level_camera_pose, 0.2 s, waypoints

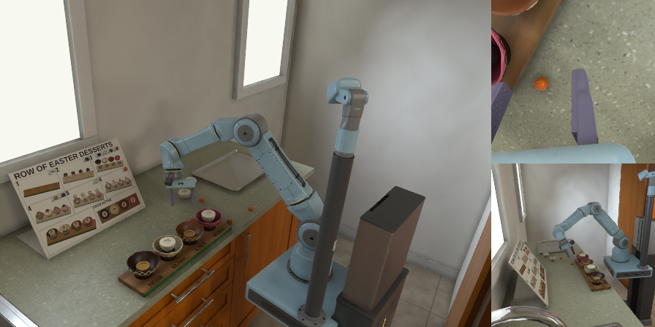R -209 778 1239, 9 90 -42, -98 1 -20, 61. Base. Camera 884, 3 43 90, 100 -7 0
R448694560509590458402501480061 B500500500

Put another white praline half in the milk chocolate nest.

R448697586490591459403501525061
